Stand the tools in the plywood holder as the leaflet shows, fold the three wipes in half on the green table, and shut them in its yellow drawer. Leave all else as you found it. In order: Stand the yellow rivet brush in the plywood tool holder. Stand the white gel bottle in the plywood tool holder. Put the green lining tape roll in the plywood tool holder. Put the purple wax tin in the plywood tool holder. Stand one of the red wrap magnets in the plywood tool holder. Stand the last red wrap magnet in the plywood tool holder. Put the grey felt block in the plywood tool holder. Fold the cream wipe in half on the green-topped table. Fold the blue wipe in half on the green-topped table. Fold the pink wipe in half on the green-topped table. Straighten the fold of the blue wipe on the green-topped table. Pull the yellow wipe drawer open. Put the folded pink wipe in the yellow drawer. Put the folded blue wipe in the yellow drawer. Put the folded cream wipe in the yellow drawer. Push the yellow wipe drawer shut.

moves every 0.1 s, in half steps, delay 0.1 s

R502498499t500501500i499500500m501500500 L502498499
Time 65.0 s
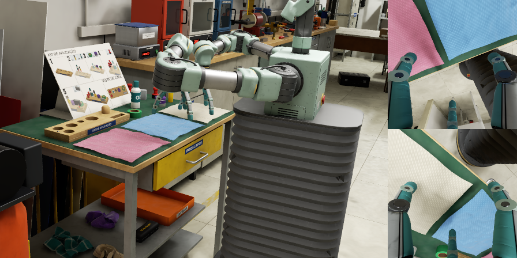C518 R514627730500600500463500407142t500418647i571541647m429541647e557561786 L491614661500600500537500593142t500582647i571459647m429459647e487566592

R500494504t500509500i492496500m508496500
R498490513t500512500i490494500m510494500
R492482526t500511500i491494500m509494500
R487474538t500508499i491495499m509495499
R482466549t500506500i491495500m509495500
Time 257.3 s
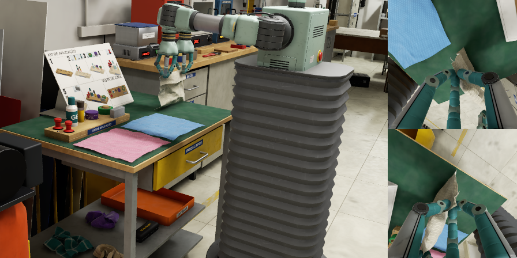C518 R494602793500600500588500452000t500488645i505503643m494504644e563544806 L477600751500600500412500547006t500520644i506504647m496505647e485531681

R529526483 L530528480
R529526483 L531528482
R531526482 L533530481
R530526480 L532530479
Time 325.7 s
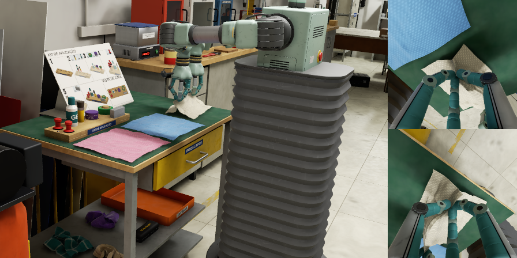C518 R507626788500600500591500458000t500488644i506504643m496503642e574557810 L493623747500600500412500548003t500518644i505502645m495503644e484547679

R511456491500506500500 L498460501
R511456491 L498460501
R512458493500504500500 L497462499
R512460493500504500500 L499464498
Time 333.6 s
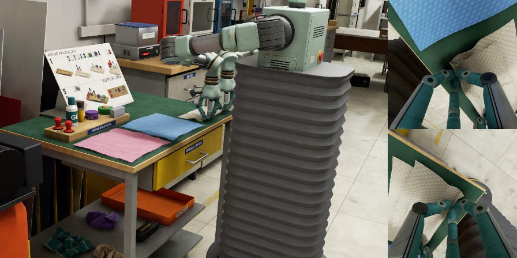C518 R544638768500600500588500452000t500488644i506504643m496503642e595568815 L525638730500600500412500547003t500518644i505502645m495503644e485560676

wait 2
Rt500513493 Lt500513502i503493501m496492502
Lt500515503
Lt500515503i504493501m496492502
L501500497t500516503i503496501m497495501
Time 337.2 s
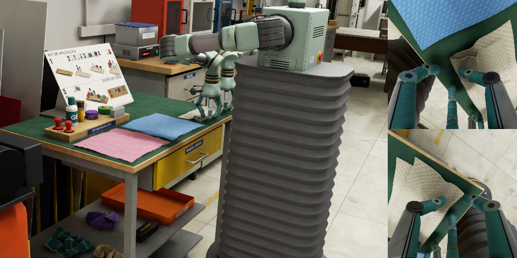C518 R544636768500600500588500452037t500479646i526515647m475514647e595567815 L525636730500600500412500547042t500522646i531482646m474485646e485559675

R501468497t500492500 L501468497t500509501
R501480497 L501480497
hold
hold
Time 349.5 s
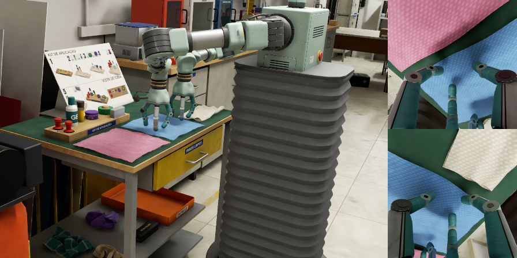C518 R496634718500600500586500449054t500452647i524514647m476514647e541568772 L472634679500600500414500551055t500550647i525486647m476486647e477547614

hold
Rt500499500
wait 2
R503502501 L503502501
R503510501 L503510501
R503518501 L503518501
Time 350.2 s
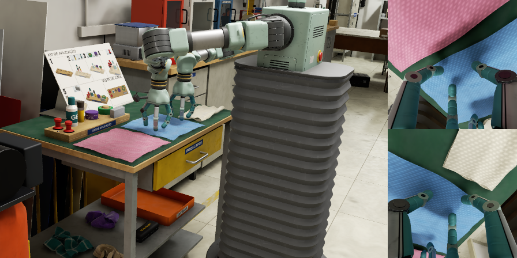C518 R496634718500600500586500449055t500450647i524514647m476514647e541568772 L472635679500600500414500551055t500550647i525486647m476486647e477547614

R503522501 L503522501
R503522501 L503520501
R503520501 L503518501
R503516501 L502514499
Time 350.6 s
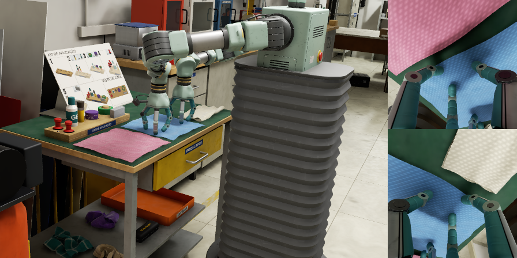C518 R496638718500600500586500449055t500450647i524514647m476514647e541571772 L472638679500600500414500551055t500550647i525486647m476486647e477549615

L502512499
R501510502 L502510499
R501506502 L502506499
hold
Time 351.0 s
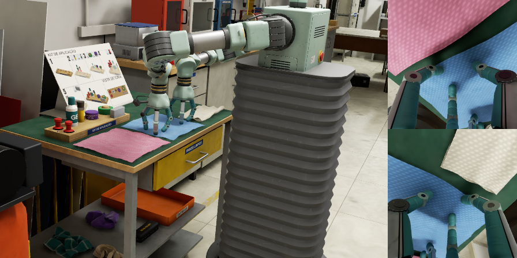C518 R496639718500600500586500449055t500449647i525513646m476513646e541571771 L473639679500600500414500551055t500550647i525487646m476486646e477550616

hold
hold
Rt500505500i496498501m504498501 L502504499t500495500i496501501m504502501
R503504501
Rt500505500i499500500m504498500 Lt500495500m504502500
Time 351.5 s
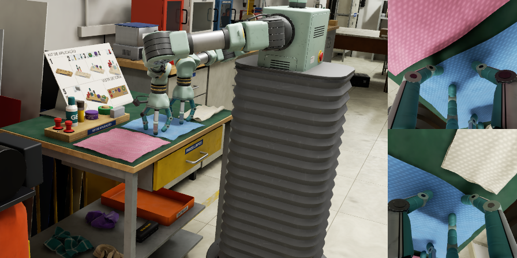C518 R496638718500600500586500449053t500452647i525513647m476513647e541571771 L473638679500600500414500551053t500548647i525487647m476486647e477550615

R501504502t500505500i500501500m506497500 L502504499t500495500i499500500m500500499
Rt500505500m502500500 Lt500495500m500500499
Rt500505500 Lt500495500
Rt500505500m501499499 L503502501t500495500
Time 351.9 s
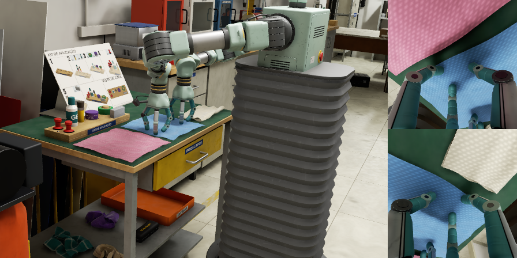C518 R496638718500600500586500450048t500458647i525514647m478513647e541571771 L472638679500600500414500551049t500542647i524487647m475486646e477550615

Rt500505500 Lt500495500
Rt500505500 Lt500495500
Rt500505500m501499500 L503504501t500494500
Rt500505500 Lt500494500
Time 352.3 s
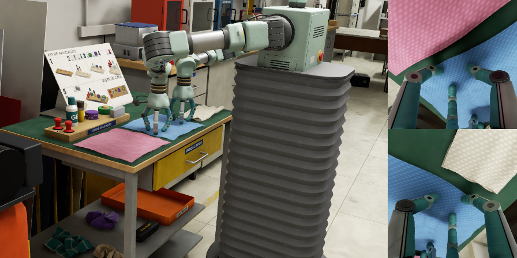C518 R496638718500600500586500450045t500463647i525514646m477514647e541571771 L472638679500600500414500551046t500537647i524486647m476486646e477550615

Rt500505500m501499500 Lt500494500m500499500
Rt500506500 Lt500494499
R504506502t500506500 Lt500493499
Rt500506500 Lt500493499
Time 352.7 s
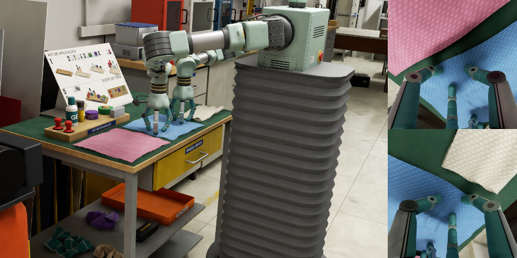C518 R496638718500600500586500450042t500468647i525514647m477514647e541571771 L472638679499600500414499551044t500533647i524485647m476485646e477550615

R504504502t500507500 Lt500495500
Rt500509497i491495497m509494496 Lt500495500
Rt500516494i481489492m519488491 Lt500496500
Rt500522490i474484486m525485486 Lt500495500
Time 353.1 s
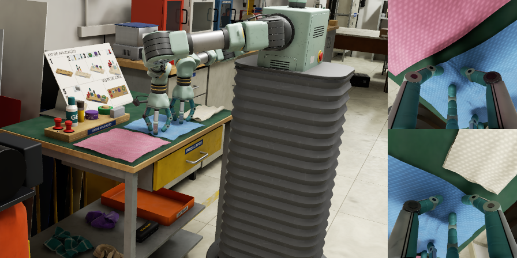C518 R496639718499600500586501450032t500474647i521513646m481511645e541571771 L472638679499600500414500551039t500526647i524486647m476485646e477550616

R504502500i480488489m519489489 Lt500494500i500501500m499500500
R503500501t500511496i488493494m511493494 Lt500496499i496503499m503503499
R503502501m509496496 L505502497t500488495i486509494m513508495
R503504501i490496496m510496496 Lt500482491i477514489m522513490
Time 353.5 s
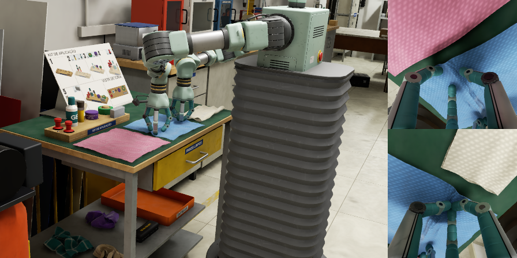C518 R496639718500600500586500449000t500490640i506502639m495501639e542571771 L472638679499600500414499551036t500524647i524485646m477486646e477550615

Rt500507497i489495494m512495494 L504502500t500481491i477514488m522513489
R503500501t500509496i488494493m513494493 L503500501t500488494m515509492
R503502501t500496506i507505507m493506507 L503502501t500492497i491506495
R503504501t500498505i505505506m495505506 L503504501i490506495m509506495
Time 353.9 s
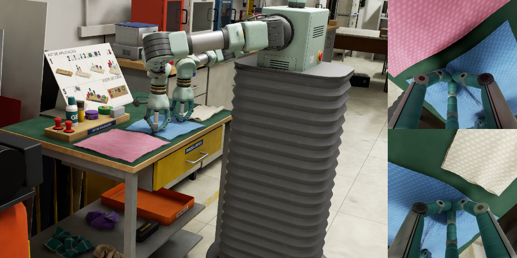C518 R496640718500600500586500449000t500490642i506502640m495501640e542572771 L472639679500600500414500551001t500509641i507495639m493496639e477550615

Rt500498504i503503505m497503505 L503506501t500491497m510506495
Rt500500503i501501503m499501503 L503506501t500490496i489507494m511506494
R504508500t500500503i500500503m500500503 L502508499t500489495i488507493
R504506500t500501502i499500502m501500502 Li488508493m512507493
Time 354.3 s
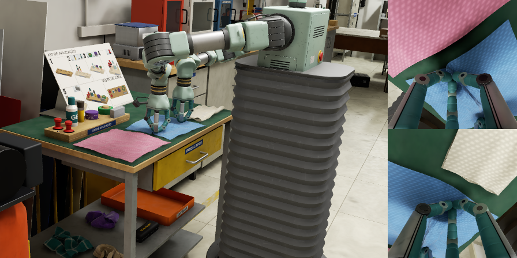C518 R496639718499600500586501449000t500493645i508504645m493504645e541571771 L472640679499600500414499551001t500508642i507495641m493495641e477551615

Rt500503501i498499501m502499501 L502506499m512508493
R504506500t500504501i497498501m503498501
Rt500505500i496498500m504498500 Lt500489495i487509492
R504506500t500506500i495497500m505497500 L502504499
